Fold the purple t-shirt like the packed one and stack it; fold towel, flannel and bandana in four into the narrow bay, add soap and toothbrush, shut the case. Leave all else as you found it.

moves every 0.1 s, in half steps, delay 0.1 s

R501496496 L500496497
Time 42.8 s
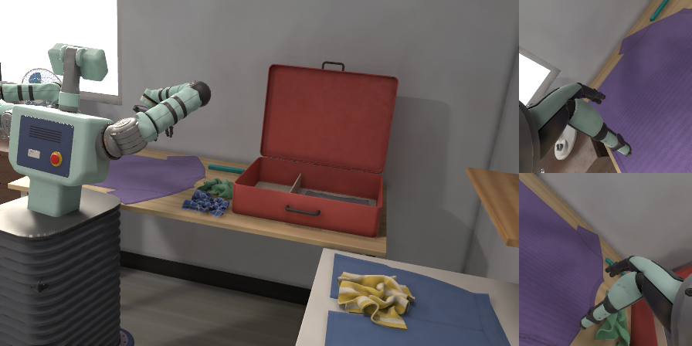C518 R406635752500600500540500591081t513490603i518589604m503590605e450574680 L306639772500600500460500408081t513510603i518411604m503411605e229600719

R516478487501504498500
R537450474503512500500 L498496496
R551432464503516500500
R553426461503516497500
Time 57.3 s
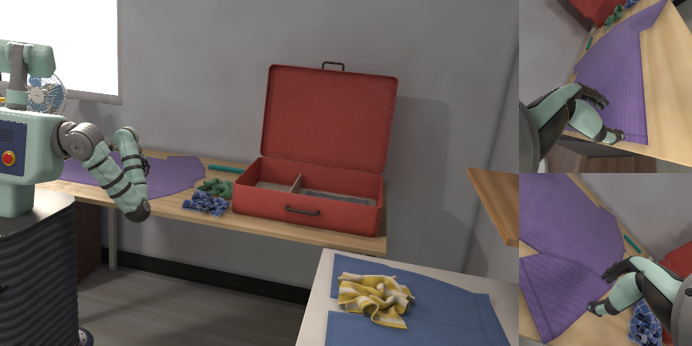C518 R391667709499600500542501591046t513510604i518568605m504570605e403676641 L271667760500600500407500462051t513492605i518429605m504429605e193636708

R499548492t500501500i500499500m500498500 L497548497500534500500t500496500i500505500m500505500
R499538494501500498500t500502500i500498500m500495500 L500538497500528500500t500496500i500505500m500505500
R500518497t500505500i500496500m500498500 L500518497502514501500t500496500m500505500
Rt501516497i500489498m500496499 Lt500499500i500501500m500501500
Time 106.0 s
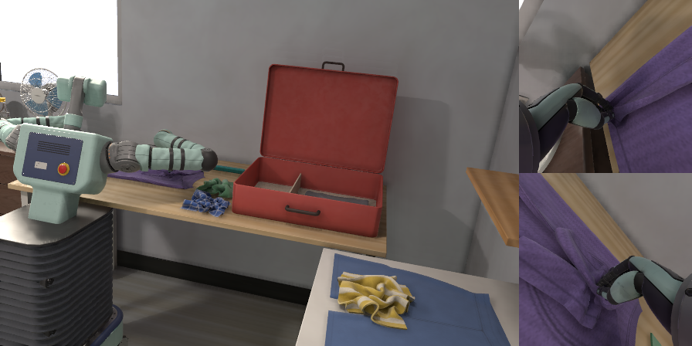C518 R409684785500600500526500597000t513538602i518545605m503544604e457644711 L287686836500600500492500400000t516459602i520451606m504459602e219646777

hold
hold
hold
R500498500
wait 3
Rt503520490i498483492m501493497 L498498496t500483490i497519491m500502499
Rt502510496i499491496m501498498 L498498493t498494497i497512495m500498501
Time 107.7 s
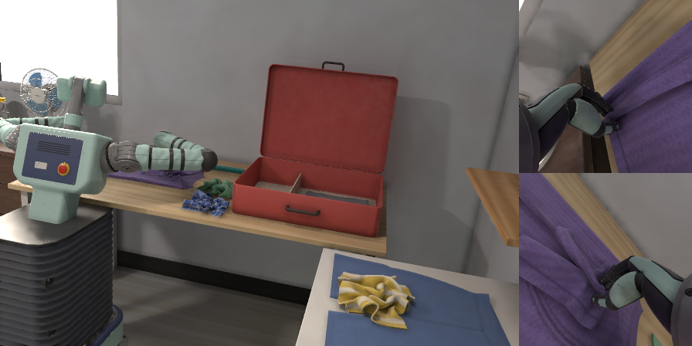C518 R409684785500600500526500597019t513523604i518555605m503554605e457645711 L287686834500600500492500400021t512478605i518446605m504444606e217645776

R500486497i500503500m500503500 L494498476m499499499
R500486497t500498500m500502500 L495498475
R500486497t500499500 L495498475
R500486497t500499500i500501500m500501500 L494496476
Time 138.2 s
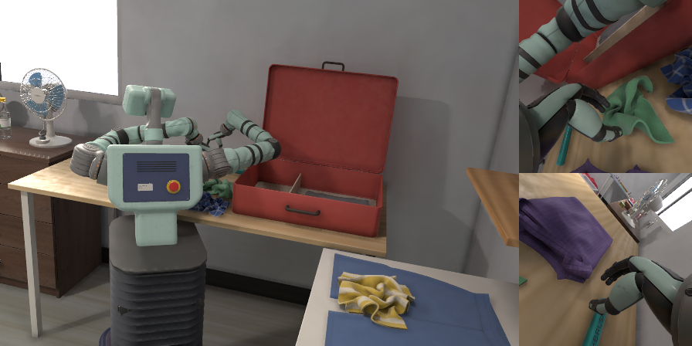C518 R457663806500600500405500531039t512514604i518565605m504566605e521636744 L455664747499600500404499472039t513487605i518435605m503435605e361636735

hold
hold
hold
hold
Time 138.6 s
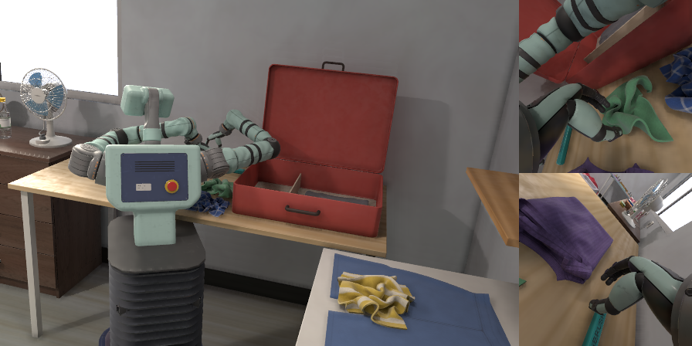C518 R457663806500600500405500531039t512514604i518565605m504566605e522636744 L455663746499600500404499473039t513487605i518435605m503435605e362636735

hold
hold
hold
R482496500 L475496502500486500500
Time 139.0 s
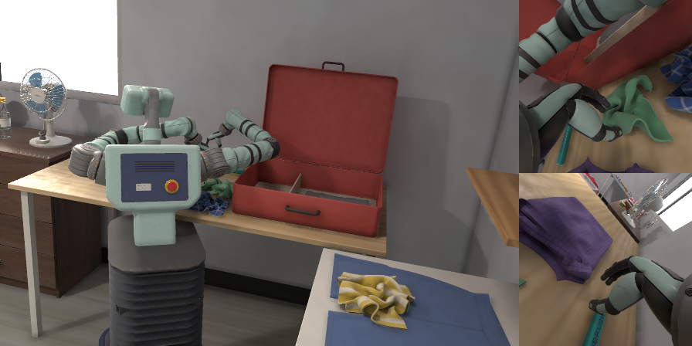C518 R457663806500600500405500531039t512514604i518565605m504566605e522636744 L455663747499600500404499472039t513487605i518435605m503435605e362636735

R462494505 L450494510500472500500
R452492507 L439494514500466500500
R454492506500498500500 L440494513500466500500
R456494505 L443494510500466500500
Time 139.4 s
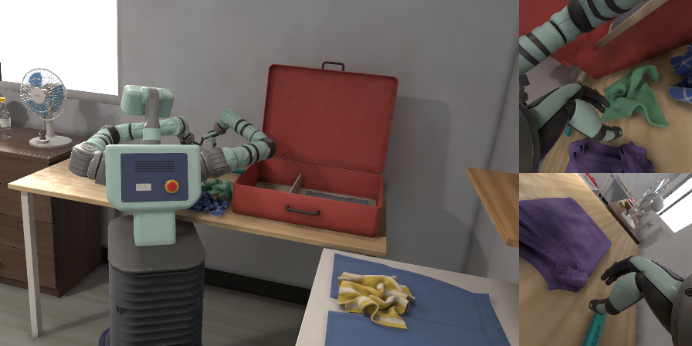C518 R449663807501600500405501531039t512514604i518565605m504566605e518638748 L445663749500600500412500453039t513487605i518435605m503435605e353634735

R458494507m500499500 L444494511500466500500
R456494505 L443492512502468501500
R456494505 L441494511499468502500
R456492505502498501500 L441494511499466502500
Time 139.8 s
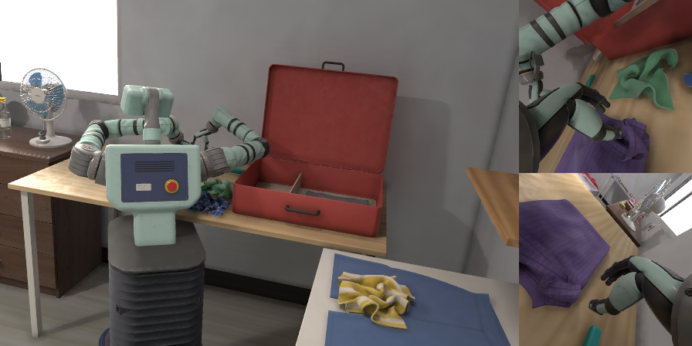C518 R439662809501600499405501530039t512514604i518565605m504565605e511639754 L432662752500600500426500432039t513487605i518435605m503435605e342629734

R455494507t501501500 L443494512502466501500t500499500
R456494505i500499500 L443494512502468501500i500501500m500501500
R456494505 L443492512500466500500
R456494505 L441492511500466500500
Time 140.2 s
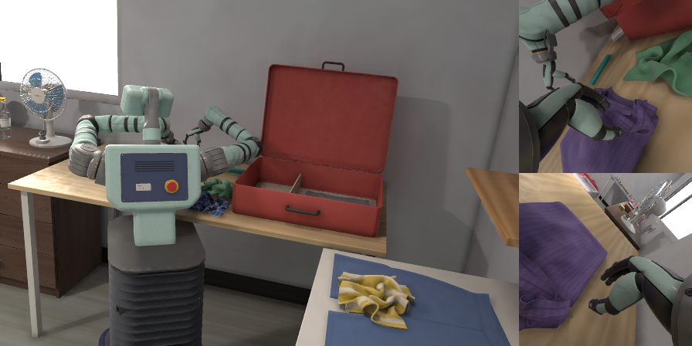C518 R430662811500600500404500530038t513514604i518565605m504565605e504640759 L419662756500600500446500416038t513486605i518435605m503435605e333624731

R456494505i500501500 L441494511500468500500t500499500
R456494505502498501500i500500501m500499500 L443494512499468502500e470490486
R455494507 L443494512499466502500
R448498509i500499500 L441500511502464501500
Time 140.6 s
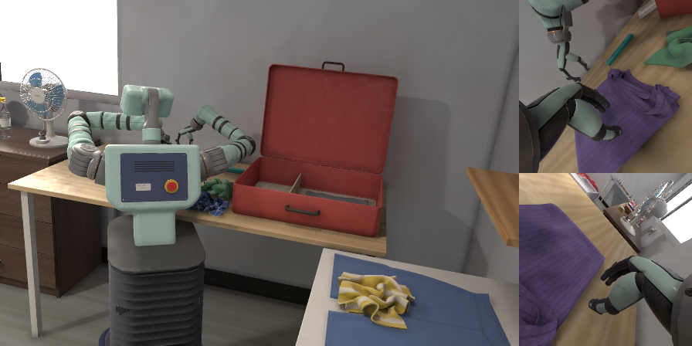C518 R420661813500600500404500529038t513514604i518565605m504564605e496641763 L407661759501600500470500405037t513485605i518436605m503436605e325620728

R441506508501498498500 L439506511502464501500
R438508509 L436508512499464502500
R437508510 L437508510499464502500
R439506511502500501500 L440506510500464500500
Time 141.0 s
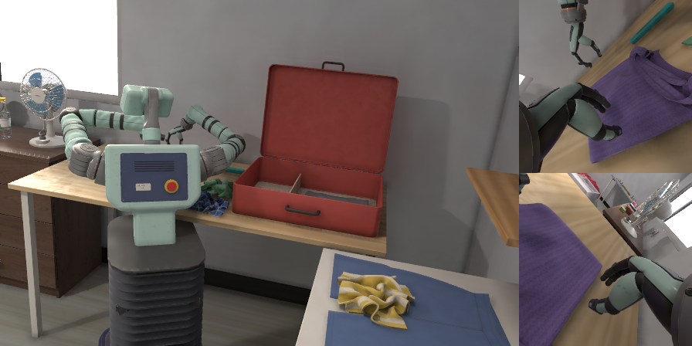C518 R407663816501600499404501528037t513514604i518564605m504564605e484641766 L393663762500600500497500400037t513485605i518436605m503436605e319616723

R438506509502498501500 L439506511502464501500
R438508509t500505500i500497500m500499500 L437508510502464501500i500501500m500501500
R439508511t499500500i500501500m500501500 L437508510500464500500
R437508510502498501500i500500501m500500501 L439508511499464502500
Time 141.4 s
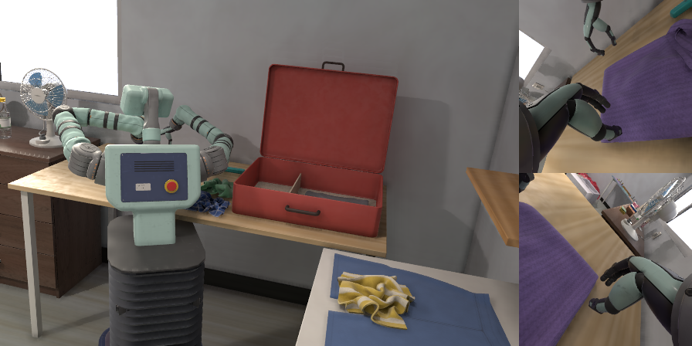C518 R393665819500600499404501527034t513516604i518563605m504564605e471641769 L379665765501600500525500403037t513485605i518436605m503436605e314613719

R438508509t500499500i500501500 L439508511500464503500t500499500
R440508510m500499500 L439508511502464501500
R444508508 L444510511500466500500
R465514505 L464516506500474500500
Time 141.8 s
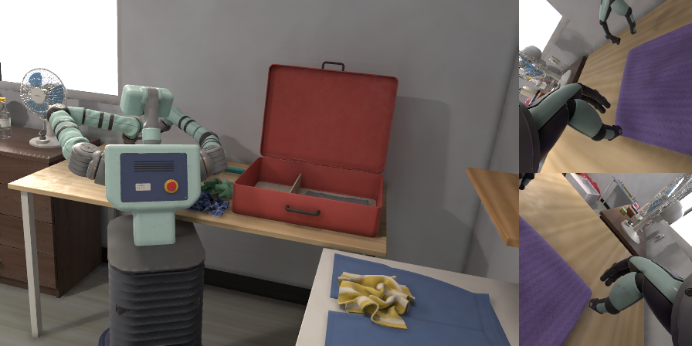C518 R380668822500600499403500525036t513515604i518563605m504564605e455640768 L365668768500600500550500414035t513485605i518437605m503437605e310612716

R486524501 L486524501500480503500
R498528499 L498528499500484503500
R501526498 L500526500500486500500
R500514497 L498514499
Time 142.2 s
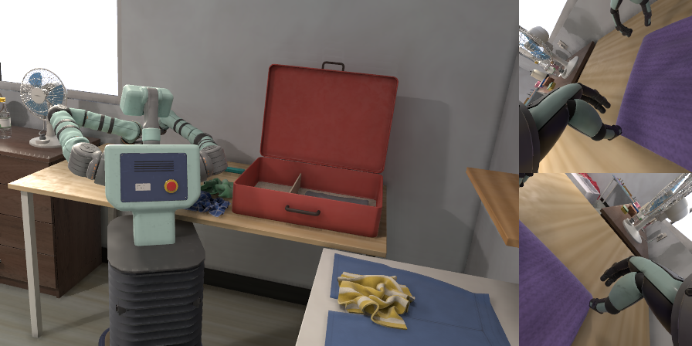C518 R376674823500600500403500526035t513515604i518563605m504563605e449642767 L361674769500600500563500422035t513484605i518437605m503437605e311612717

L500502497500498500500
R501496496
hold
hold
hold
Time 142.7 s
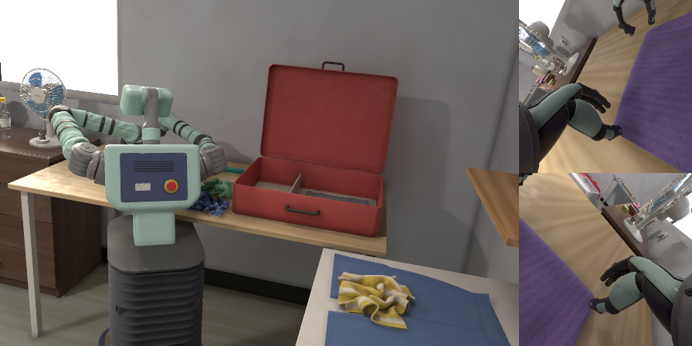C518 R376675823500600500403500526035t513515604i518563605m504563605e449643767 L361675768500600500565500424035t513484605i518437605m503437605e312613717

R504498495
L503496500
hold
hold
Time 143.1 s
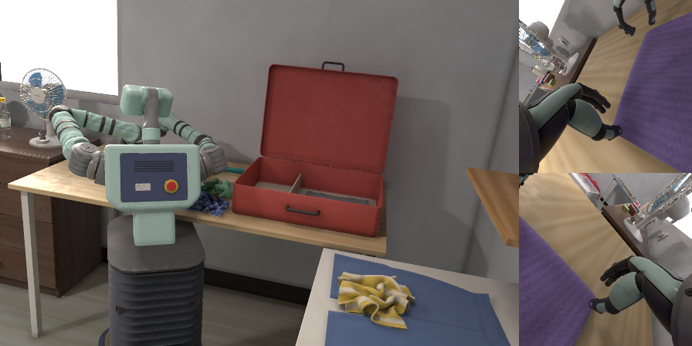C518 R376675823500600500403500526035t513515604i518563605m504563605e449643767 L361675769500600500565500424035t513484605i518437605m503437605e312613718

hold
R508510494 L501514498e501520508
R514526493 L501528498e498534512
R515534494 L501534498e501530511
R514530493 L503532497e502526510
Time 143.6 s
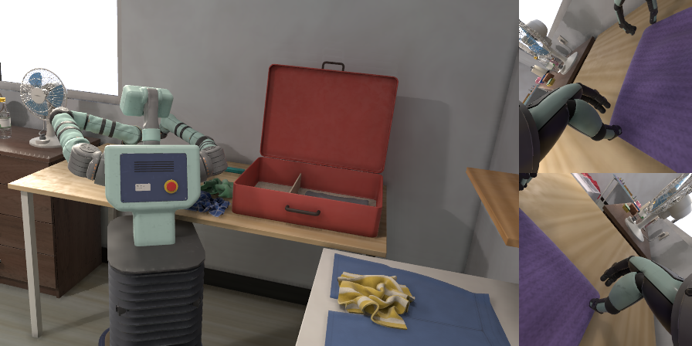C518 R377679822500600500403500526035t513515604i518563605m504563605e451646767 L362679769500600500565500424035t513484605i518437605m503437605e312616719

R509524492500498500500 L503524497
R504512495 L500514497
R501510496 L500510497
R501510496 L501510498
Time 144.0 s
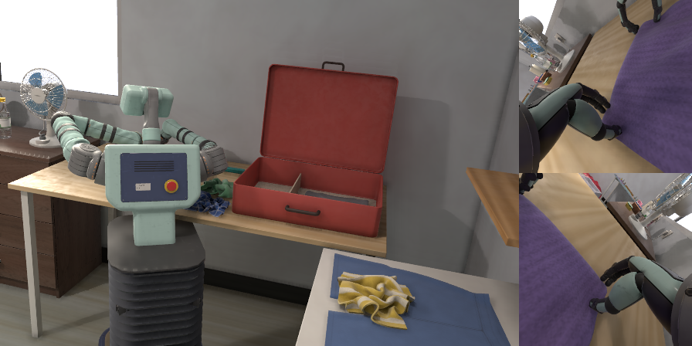C518 R379684822500600500403500525035t513516604i518563605m504563605e454650767 L362685769500600500565500424035t513484605i518437605m503437605e312620720

hold
hold
Lt500501500
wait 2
R503500497
Rt500499500 L500500497i500501501
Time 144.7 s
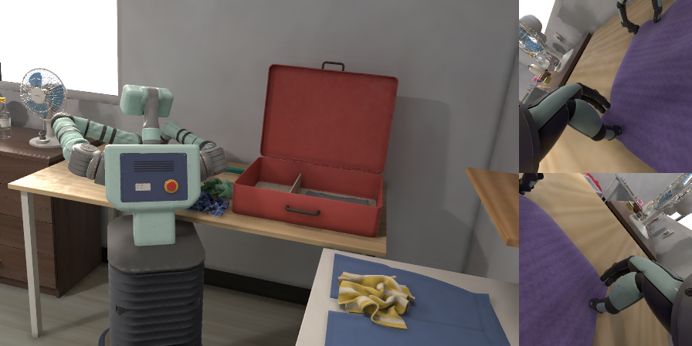C518 R379686822500600500403500525035t513516604i518563605m504563605e454650767 L362686769500600500565500424035t513484604i518436605m503437605e312621720

R501502498
L501500498
Rt499499501i500500501 Li500501500
R503502497
Li500501499
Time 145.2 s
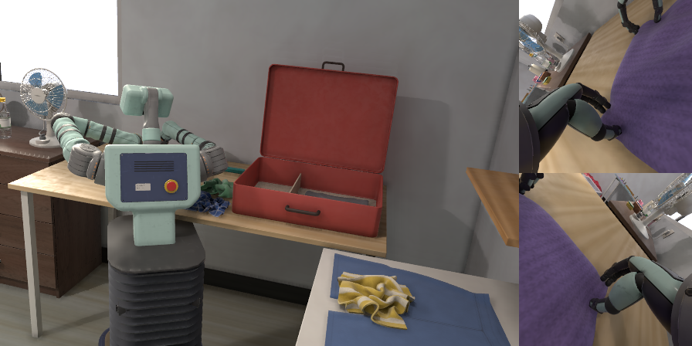C518 R379686822500600500403500525035t513516604i518563605m504563605e454651767 L362686769500600500565500424035t513484604i518437606m503437605e312621720

R501504498 L501502498
hold
Rt500498500i500500499m499501500 L501500498
Lt500501500
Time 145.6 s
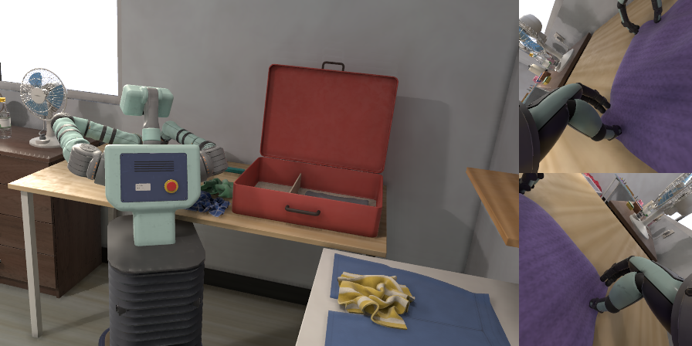C518 R379686822500600500403500525035t512516605i518563606m504563605e454651767 L362686769500600500565500424035t513484604i518437605m503437605e312621720

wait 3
Rt501503499i500499500m501500500 Lt500498500i500502500m500501500
R504504498t501512498i500494500m501497500 L503502497t501488498i500508499m500504499
Rt502520495i500489498m501494499 Lt502479495i500513497m500507498
Rt502523494i499486497m500492498 Lt502477494i500515497m500508498
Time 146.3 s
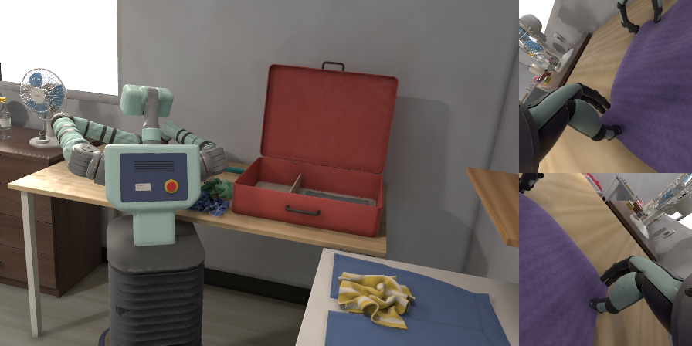C518 R379687822500600500403500525032t513517604i518562605m503563605e454651767 L362687769500600500565500424032t513482604i518438605m503438605e312621720

Rt502522493i499485496m500491498 Lt502480493i499514496m500508498
R503502497t501511497i500491498m500494499 Lt500490497i499509498
Rt500502500i500495499m500497500 Lt500499500i500504499m500503500
R503502497t499498502i500497500m500499501 L503500497t499503502i500502500m500501501
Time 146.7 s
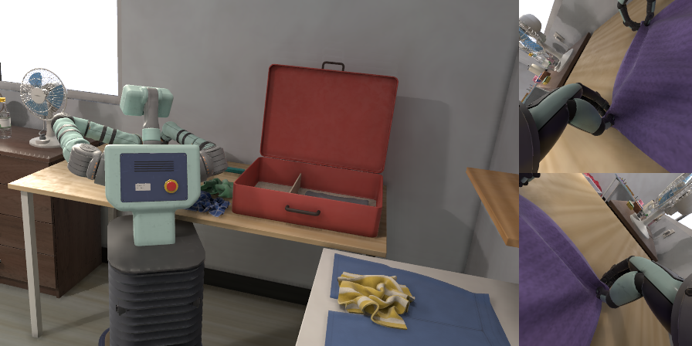C518 R379687822500600500403500525005t515536600i517552604m504554603e454651767 L362687769500600500565500424004t514464600i517449603m503446603e312621721

Rt499496502i500498500 Lt499505502i500501500
R503504497t499495502i500499501m500500501 Lt499505503i500500501
L501502498t499506503m500501501
Rt499495502i500500501 Li500500501m500500501
R503506500 L503502497t499505501
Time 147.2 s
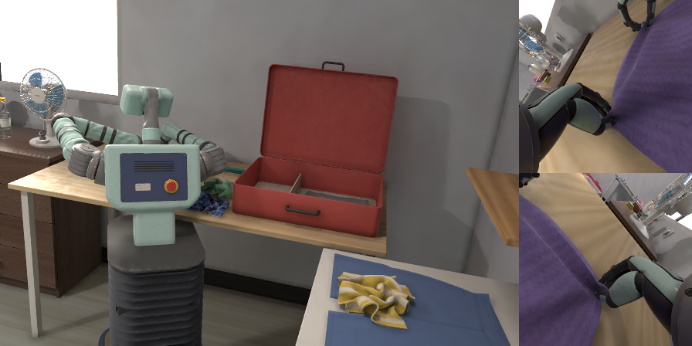C518 R379687821500600500403500525008t514533602i518552605m504554605e454651767 L362687769500600500565500424008t514468603i517448605m503446605e312621721

Rt499493502i500502500m500501500 Lt499507501i500498500m500499500
R504506498t499491502i500504501m500502501 Lt499509502i500497500m500498500
Rt498490502i500505501m500503501 Lt499509502i500496500m500497500
Rt498490502 L503502497t499509502
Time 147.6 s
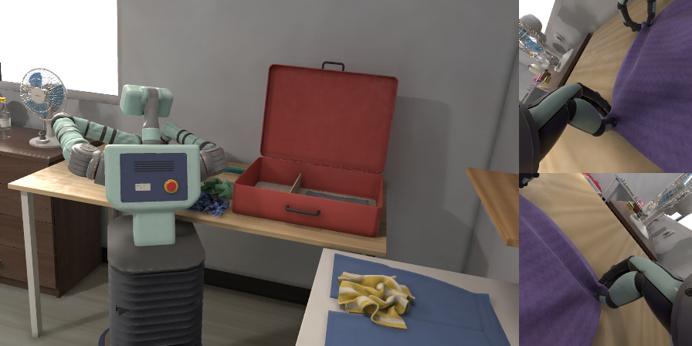C518 R379687821500600500403500525011t514530603i517554605m504555605e454651767 L362687769500600500565500424013t513470603i517446605m503445605e312621721

R504504498t498489502i500504500m500502500 Lt499510502i500497501
Rt498488502 Lt499511502
Rt499488502 Lt499511502i501499500
Rt500497501i500499500 L503500497t500503501i500502500m500501500
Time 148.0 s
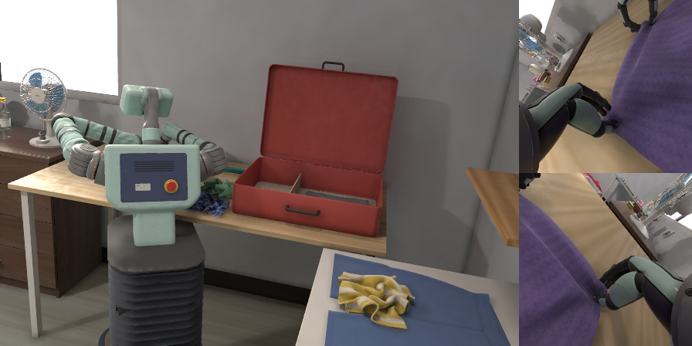C518 R379687821500600500403500525019t513526604i517557605m504557605e454651767 L362687769500600500565500424019t513474604i517442606m503443605e312621721

Rt500506499i500494499m500497499 Lt500494499i500506498m500503499
Rt501514496i500489497m500495498 Lt501486496i499511497m501505498
Rt502518494i500487496m500493498 Lt501483494i499512496m501506498
R503504500t502522491i499486495m500492498 Lt502480491i500514495m500507497
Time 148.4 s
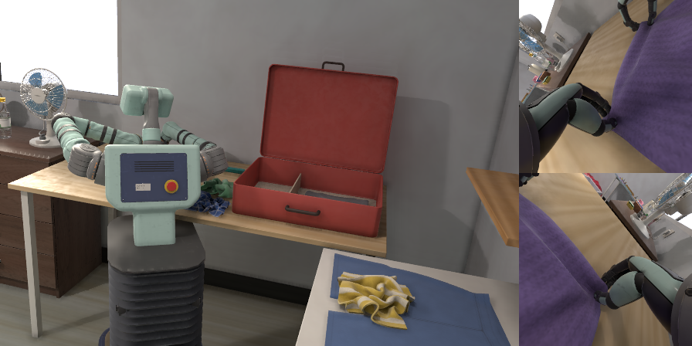C518 R380687821500600500403500525009t513531602i518552604m504554604e454651767 L362687768500600500565500424008t513469602i517449604m504447604e312621721

Rt502519491i499487495m500493498 L500500497t502482492i500513495m500506498
R503504497t502516493 L501500496t502485494
Rt501513494i500489496 Lt501487494i499511496
Rt501509497i500491498m500496499 L501502498t501490496i499511497m500503500
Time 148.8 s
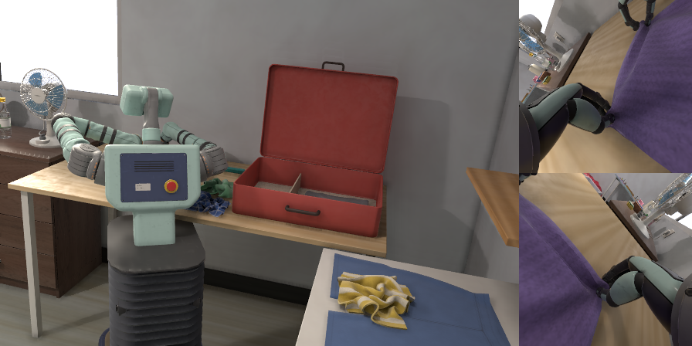C518 R380687821500600500403500525002t514536601i517550604m503551604e455652767 L362687768500600500565500424001t514463601i518450604m504450603e312621721

Rt500506498i500493498m500497499 Lt500494498i499508498m500502500
Rt501512495i500489496m500495498 Lt501490496i499511497m500504500
Rt501512495i500489496 Lm500504499
R504506498t502518491i500485494m501492497 L503502497t502483492i499515494m500506498
Rt502520490i499484493 Lt502481491i499517493m500507497
R504504498 Lt502480490
Rm500492497 L503502497i501518492
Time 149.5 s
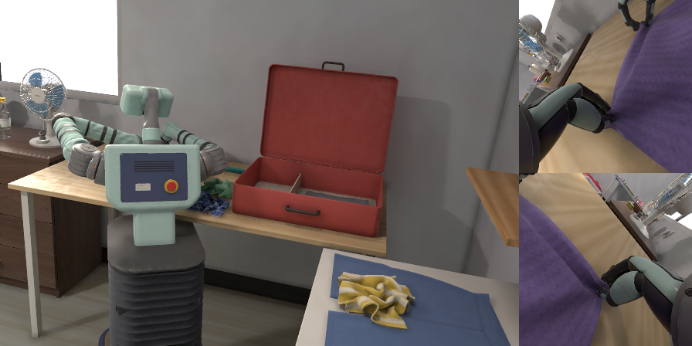C518 R380687821500600500403500525002t514536602i518550604m504551604e455652767 L362687768500600500565500424000t513463602i515450604m503452604e312621721

R506506499 Lm501506497
Rt503520490i501483494 L501502496
Ri501483493m500491496 Lm501507497
Lt503480489
